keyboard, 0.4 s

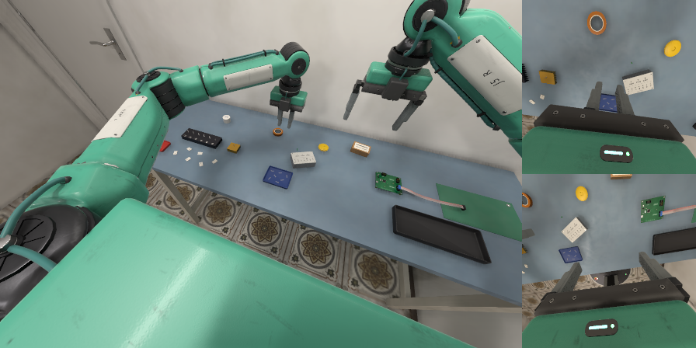R 285 277 383, 0 100 0, 93 0 -37, 110. L 88 406 539, -1 100 0, 93 1 -38, 26. Camera 553, 0 80 60, 100 0 0

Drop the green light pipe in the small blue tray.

L> d56 f58 x3
